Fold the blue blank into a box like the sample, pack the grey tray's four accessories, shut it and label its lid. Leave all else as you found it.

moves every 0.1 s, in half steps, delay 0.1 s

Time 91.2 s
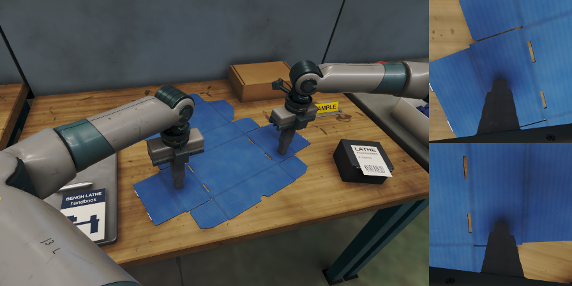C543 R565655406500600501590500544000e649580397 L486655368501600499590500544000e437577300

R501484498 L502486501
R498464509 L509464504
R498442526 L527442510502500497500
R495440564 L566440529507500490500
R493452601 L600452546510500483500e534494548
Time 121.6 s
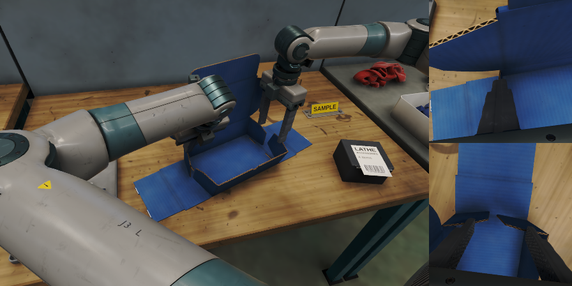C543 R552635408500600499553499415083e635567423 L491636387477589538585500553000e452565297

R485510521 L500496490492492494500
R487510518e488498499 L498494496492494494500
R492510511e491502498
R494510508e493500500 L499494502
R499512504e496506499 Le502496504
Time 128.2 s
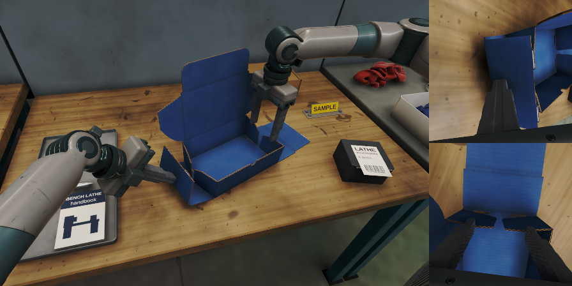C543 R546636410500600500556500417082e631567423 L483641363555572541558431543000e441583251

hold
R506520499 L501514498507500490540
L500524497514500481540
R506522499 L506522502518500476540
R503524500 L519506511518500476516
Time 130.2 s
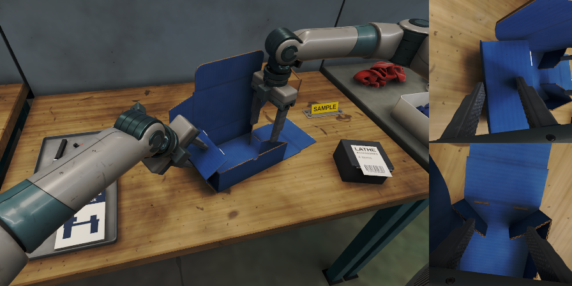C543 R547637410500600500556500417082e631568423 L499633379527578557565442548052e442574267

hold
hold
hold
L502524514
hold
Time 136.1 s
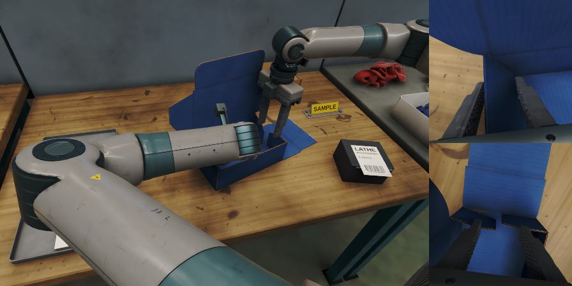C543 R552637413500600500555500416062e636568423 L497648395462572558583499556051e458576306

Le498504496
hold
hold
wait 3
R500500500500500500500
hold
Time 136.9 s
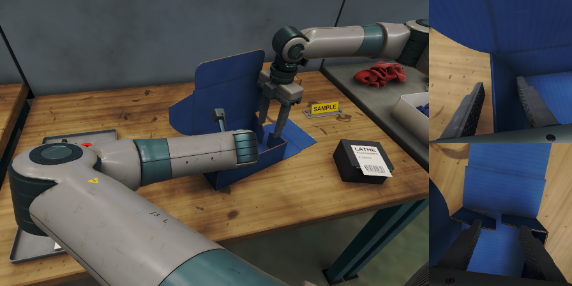C543 R552637413500600499555499416062e636568423 L496649394461570560583500555053e458577306

hold
hold
hold
hold
R501498498
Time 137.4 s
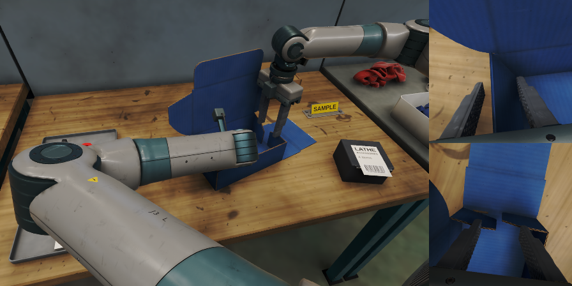C543 R551637414500600500555500416062e636567423 L495649395460570560583500555053e458577306

hold
hold
hold
hold
R501498498
hold
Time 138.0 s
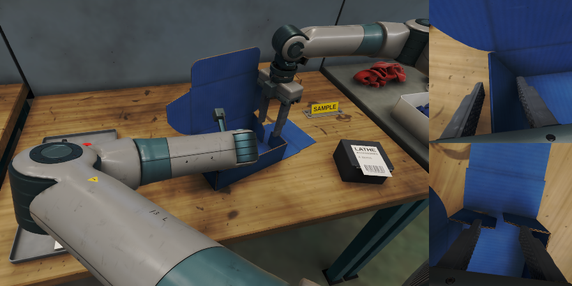C543 R551636414500600500555500416062e636567423 L495649395460570560583500556053e458576306

hold
hold
hold
R500500497500500500508 L496500505502502501460
L493502510503504502460
L493502510503504502461
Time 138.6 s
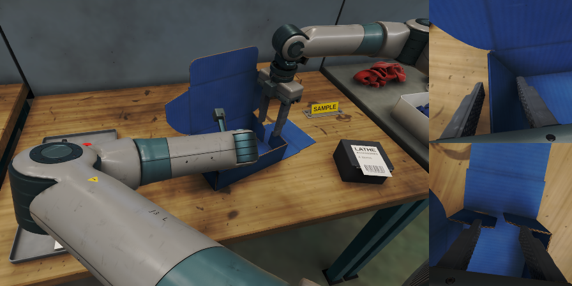C543 R551636414500600500555500416070e636567423 L495649395460569560584500555022e457577305

hold
hold
L499502502
L500510500502500501500
L500520500
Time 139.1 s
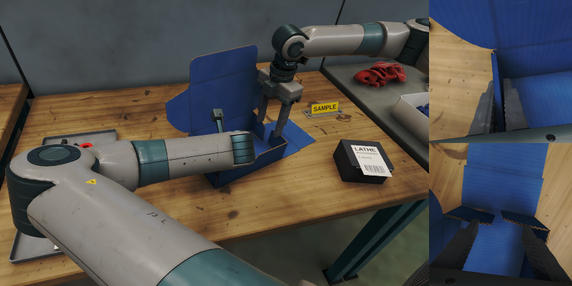C543 R551636414500600500555500416070e636567423 L494649396461569561584500554011e457577305

L500530500503500502500
L500538500503500502500
L500542500505500504500
L498544499
L498544499510502507500
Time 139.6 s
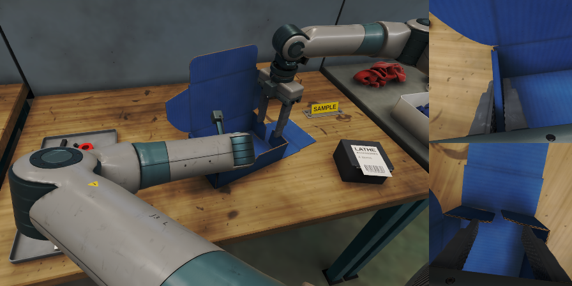C543 R551636414500600500555500416070e635567423 L495651396461570560584500554010e457578305

L498540499
L497526500510502507500
L498512503508502506500
L496508505508502506500
L497504508
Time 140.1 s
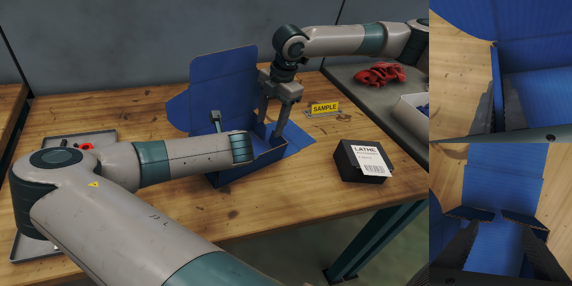C543 R551636414500600500555500416069e636567423 L495652395463573558584500554010e457578305

L497504508
hold
hold
hold
R504522498
R505538496500498500500
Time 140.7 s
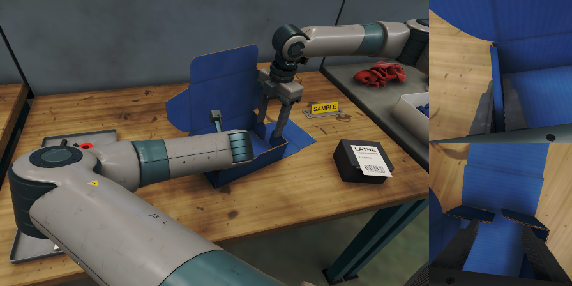C543 R551636414500600500555500416070e636567423 L495652395463572558584500554010e457578305

R505542496
hold
hold
hold
hold
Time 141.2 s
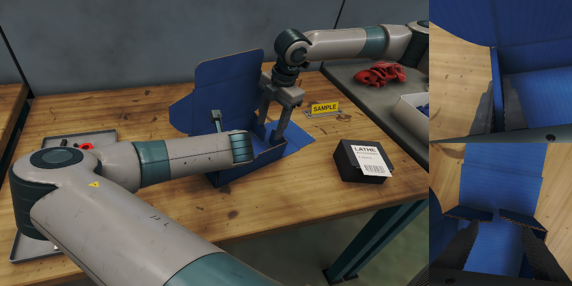C543 R552638413499600503555503417069e636568423 L495652395462572559584500554010e458578305

R502528501492500497492
hold
hold
hold
hold
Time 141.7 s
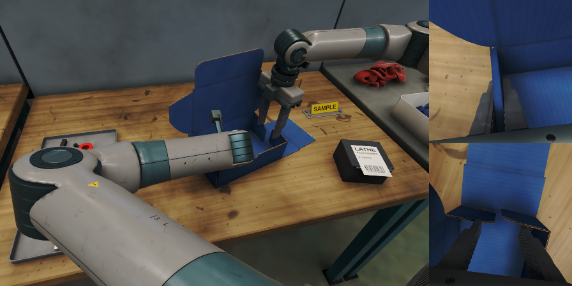C543 R551638414498600503555504417061e636568423 L495652395462572559584500554010e457578305

hold
R508516499492490494500
R516494505492474494500
R534474515492452494500
R555456530494428495500
R580452549497410498500
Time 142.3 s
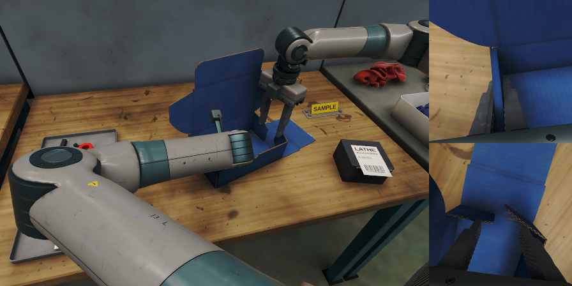C543 R555636416500600501570501429061e640567424 L495652396462571559584500554010e457578305

R604464564498398499500e603482501
R620484576498394499500e617492497
R630500580498392499500e626498491
R628512579498392499500e619502486
R619524575500394500500
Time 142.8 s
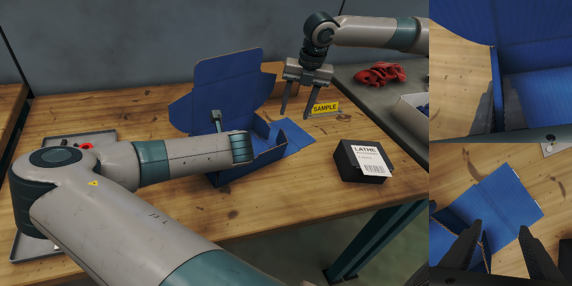C543 R577632429500600500599500490061e662565423 L495652396463571559584500554010e457578305

R597538564500402500500
R572554551500412500500
R547562537501428498500
R528560526501442498500
R515548513503460500500
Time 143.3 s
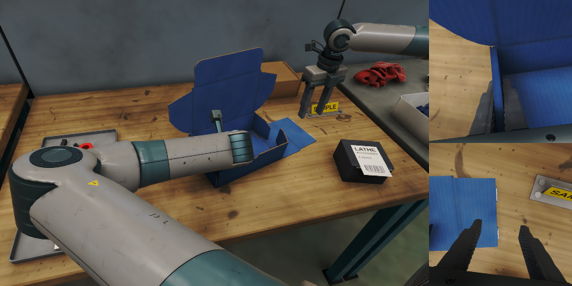C543 R592643440500600499588500547061e674569420 L495652396463571559584500554010e457578305

R508530506502476501500
hold
R500504500500496500500
hold
hold
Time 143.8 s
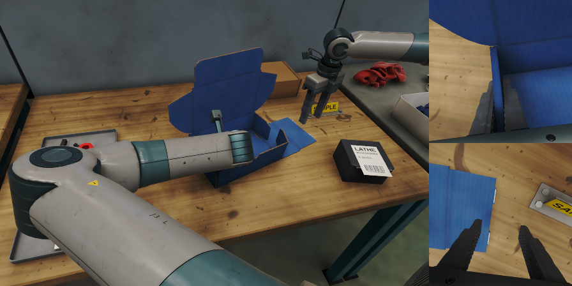C543 R592646440500600500584500554061e674571420 L495652396463571559585500553010e457578305

hold
R480496480503500502460
R458492459505500504460
R428490429509500504460e452498512
R406488408512500507475e432498515
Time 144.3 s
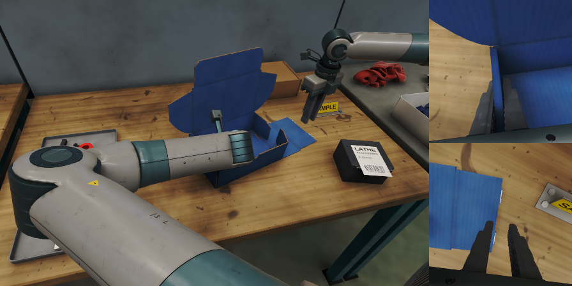C543 R588645436499600502584500554016e672571420 L495652396463571559585500553010e457578305

R397494397514500508500e419502515
R400500397513500509500e413506513
R413504406511500508500
R425508420510500507500
R429506445
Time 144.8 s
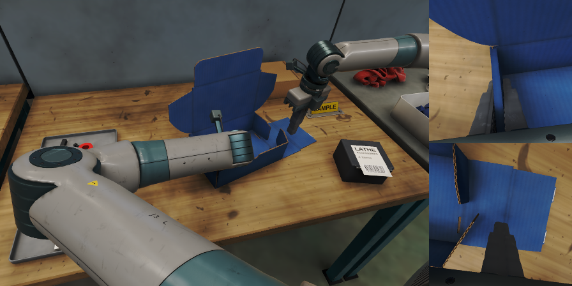C543 R569645418494599511584499554000e657572423 L495652396463571559585500553010e457578305

R428504467
R426500475
R428500477
R434500464
R442500455
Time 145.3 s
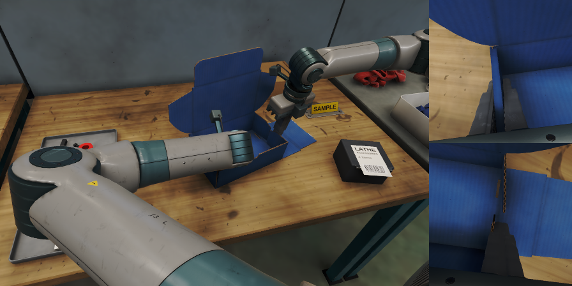C543 R556646412493599512584499554000e643573424 L495652396463571559585500553010e457578305

R453498438
R465498430
R482498427
R494500431
R502500450
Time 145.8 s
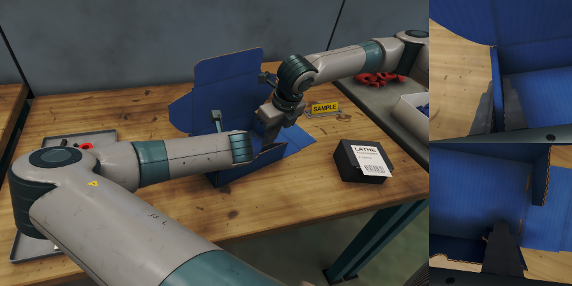C543 R549645399493599512584499554000e633574423 L495652396463571559585500553010e457578305

hold
R499500504
R497500535
R504500562
R518498580
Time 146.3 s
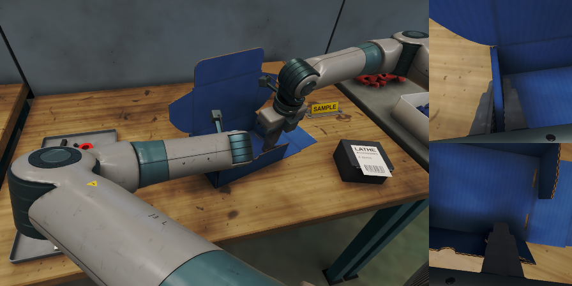C543 R550646402493599512584499554000e633574423 L495652396463571560585499553010e457578305

R536498579
R552498571e568488505
R564498552
R572498541500500500500
R584494547497500498500
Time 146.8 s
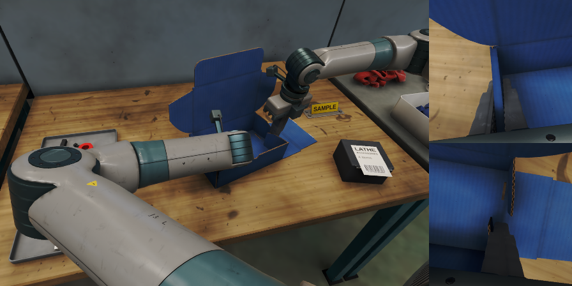C543 R560645414493599512584500554000e646573424 L495652396463571560585500553010e457578305

R595488563494502495500
R610488586489502492500
R619494602487500491500
R615504604487500491500
R602512597488500493500
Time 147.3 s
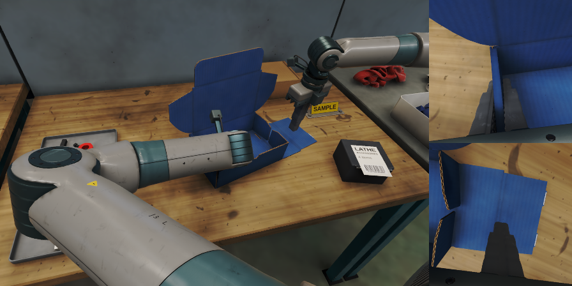C543 R581645431498600504585500553000e666571422 L495652396463571559585500553010e457578305

R582514580490500493500
R563512563494500495500e533500492
R539508538e518496496
hold
hold
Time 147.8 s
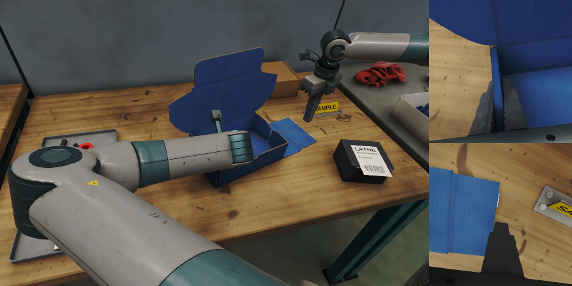C543 R591647441500600500585500553000e673571420 L495652396463571559585500553010e457578305

hold
hold
R500512497
R501528496498500499500
R501540496
R501544496500502497500
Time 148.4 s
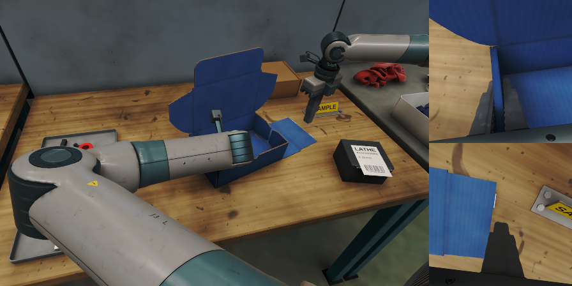C543 R592651441500600499585500553000e673572420 L495652396463571559585500553010e457578305

R501538496
R499530494
R495518494
R492508491
R489502492
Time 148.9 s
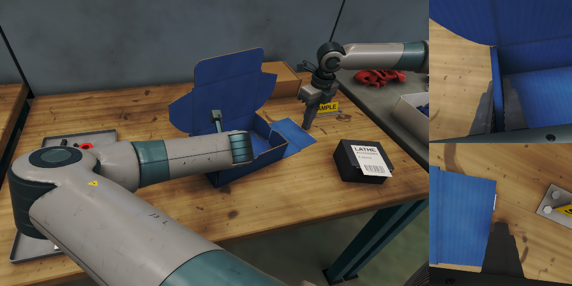C543 R591655440501600500585499552000e672575420 L495652396463571559585500553010e457578305

R486500489
R487492491
R489480492
R492464494
R490452493499500502500
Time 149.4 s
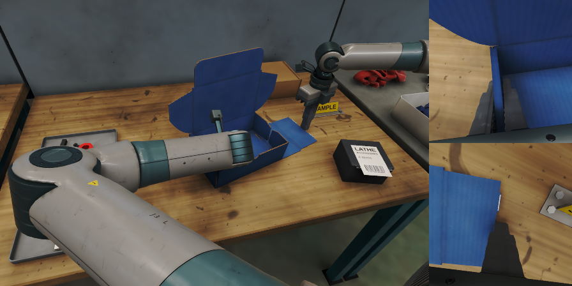C543 R590654439502600500585499552000e671574420 L495652396463571559585500553010e457578305

R484444488496500505500
R477442483494500508500
R467444478493500512500
R457448471491500516500
R449460465490500517500e490488503
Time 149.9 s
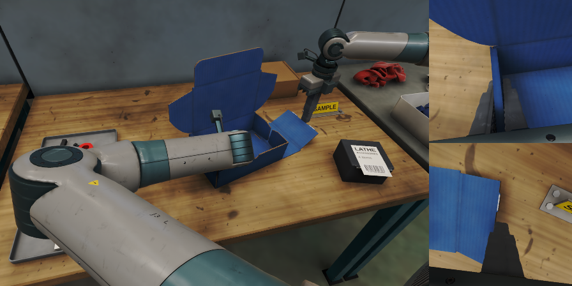C543 R586643437496600497585505552000e671571421 L495652396463571559585500553010e457578305

R444472461486498522500
R446494463473498540500
R455514470463498557500
R470536480463500557500
R476552485473502547500
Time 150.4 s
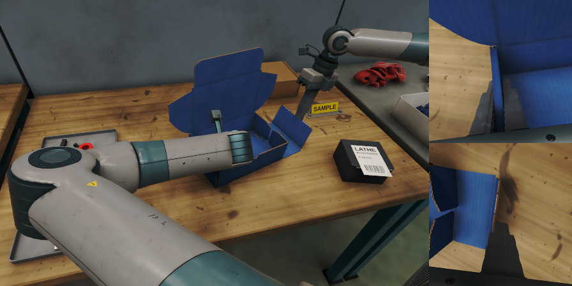C543 R578643431473594481580533550000e677575419 L495652396463571559585500553010e457578305

R482550491484502528500
R484534491491502516500
R484506491492500514500
R484484488489500519500
R479468485485500527500
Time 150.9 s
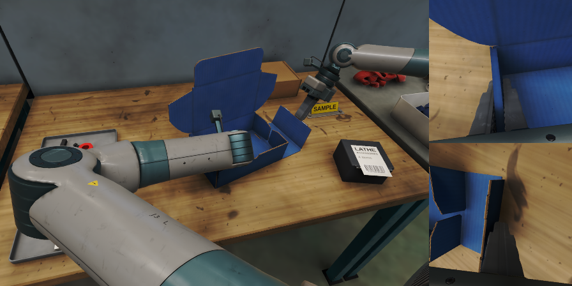C543 R575647430457586472573551545000e682582416 L495652396463571559585500553010e457578305

R475462484483500530500
R471464481482500531500e516512492
R471468481481500529500e510514493
R479476485487500521500
hold
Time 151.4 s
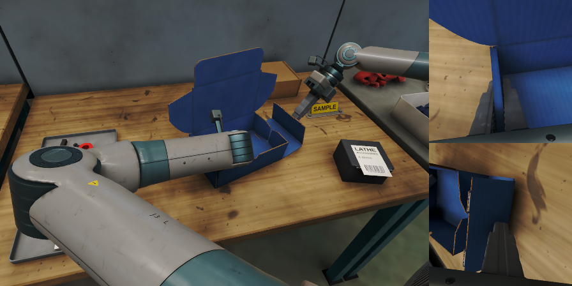C543 R571642427443574464563568539000e685584414 L495652396463571559585500553010e457578305

R492492494496500505500
hold
hold
R498498496
R498500496499500502540
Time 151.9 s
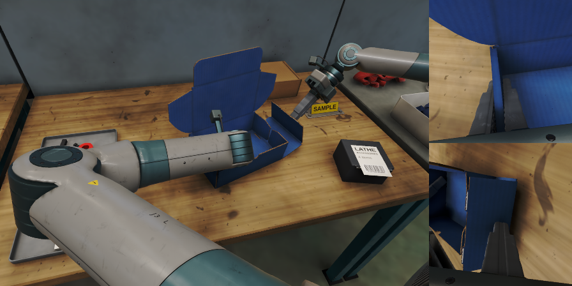C543 R570641427441572463562569538000e685584414 L495652396463571559585500553010e457578305

R502512501495498506540
R503522502492498514540
R496522499489498519518
R486512492486500522500
R475500484486500519500
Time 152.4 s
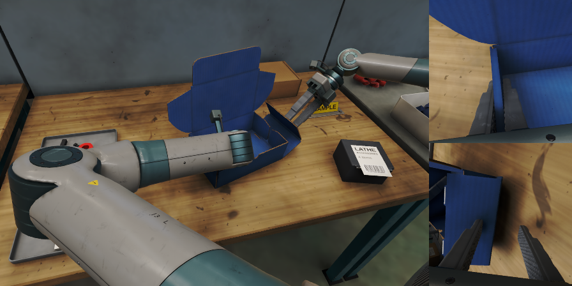C543 R570644427436565459555576534058e686589413 L495652396463571559584500553010e457578305

R468488479489500514500
R465480477493500510500
R462478474
R458472479501500498500
R457470484506500492500
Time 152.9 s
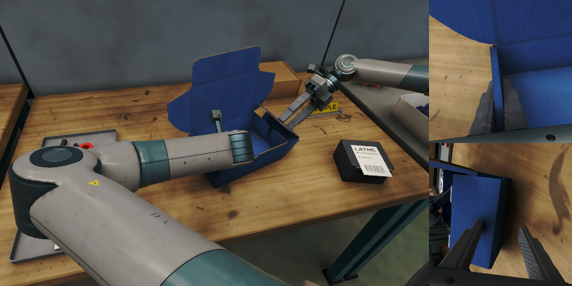C543 R564641424431557456549582530058e685591413 L495652396463571559584500554010e457578305

R451468486514506488500e474466518
R446472483522514487500
R443476476529520487500
R449482472532522486500
R462486477524518491500
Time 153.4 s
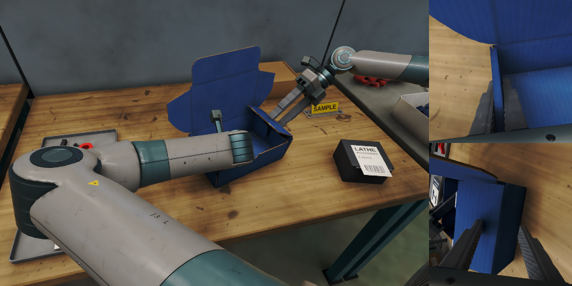C543 R555636421433568470558573536058e681584416 L495652396462571559584500554010e457578305

hold
hold
hold
hold
hold
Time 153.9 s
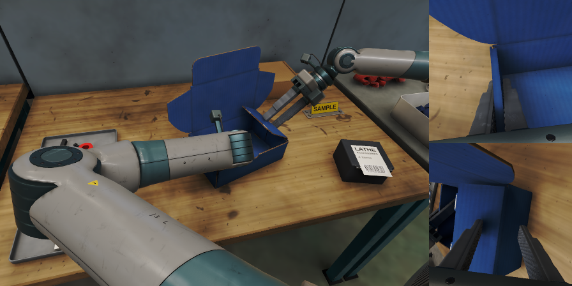C543 R552635419434571478561569538058e680582417 L495652396463571559584500554010e457578305

R489502495510504497494
R480502490518510496500
R475504487523514492500
R474502488527514490500
R475504494533514485500
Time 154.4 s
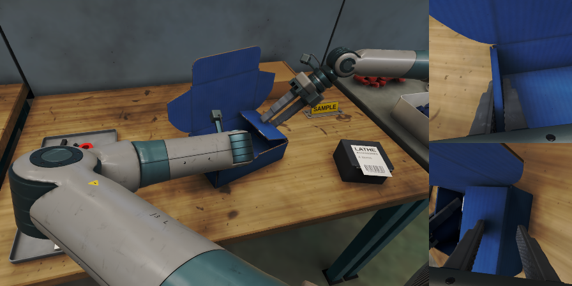C543 R549635418436576491567562542052e678580418 L495652396463571559584500554010e457578305

R476508499540514480500e436478520
R474516508547516473500e413478523
R474526515554516470500
R471536523558514468500
R468544526561512471500
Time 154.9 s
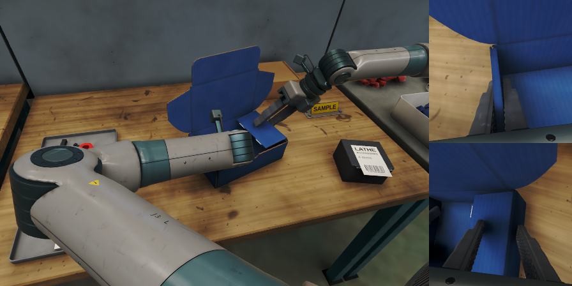C543 R546638419450584519579536549052e663576422 L495652396462572559584500554010e458578305

R469546529562510473500
R471546529561508478500
R480542530553504485500
R491536528544502490500
R506528529533500499500
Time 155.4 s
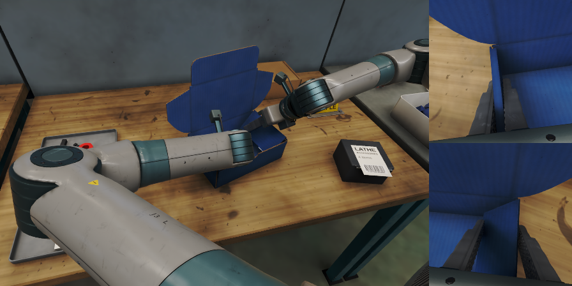C543 R541646425464577553585504553052e642580423 L494652395462572559584500555010e458578305

R517520527522500504500
R519510521
hold
R506500505504500501500
hold
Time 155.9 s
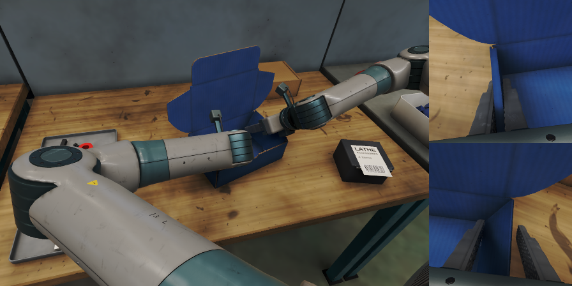C543 R543649428462571560585500553052e644583422 L495652396463572559584500554010e457578305

hold
hold
R502502504502500501460
R504504505502500501460
R504504505502500501460
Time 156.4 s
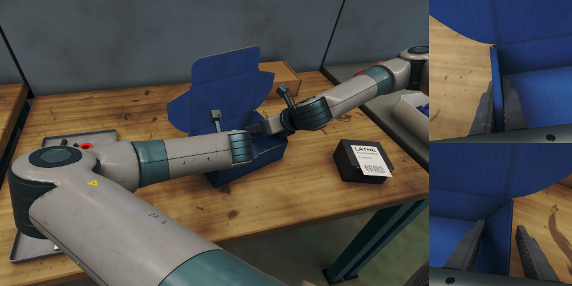C543 R544649429462570560585500553015e645584422 L495652396463572559584500554010e457578305

R504500505502500501490
R497498500503500500495
R499500502
R499508502504502501500
R500518500
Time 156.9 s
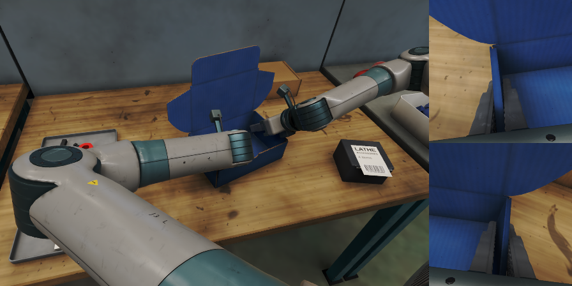C543 R544649429462570561584500554015e645584422 L495652396463572559584500554010e457578305

R500524500505502504500
R500534500505500504500
R500540500
R501546498508500503500
R501548498
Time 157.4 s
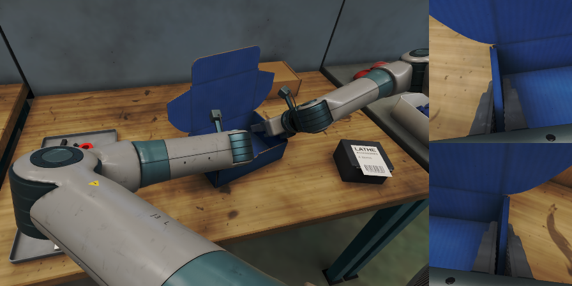C543 R545650430462569561585500553011e646585422 L495652396463572559584500554010e457578305

R500546497
R498528499508500503500
R496512499506500502500
R494508501
hold
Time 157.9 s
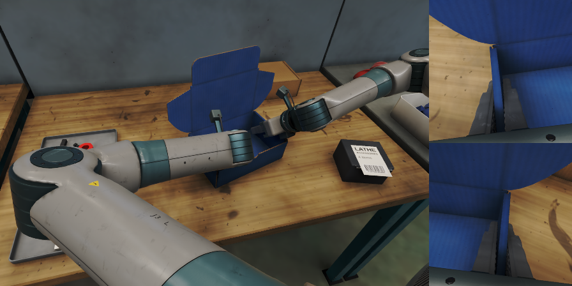C543 R545652429463572559585500553011e646585422 L495652396462572559584500554010e457578305

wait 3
R495494504
R496484505509498504500
R496482505
hold
R499496502
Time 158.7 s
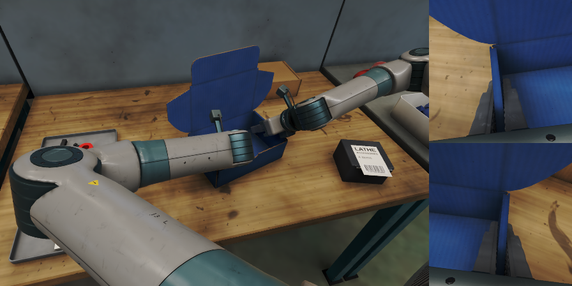C543 R545651430462571559584500554010e646584422 L495652396462571559584500554010e457578305

R499508502508500503500
R499518502508500506500
R500526503
R502532501509502504500e498526496
R503538502e496530495
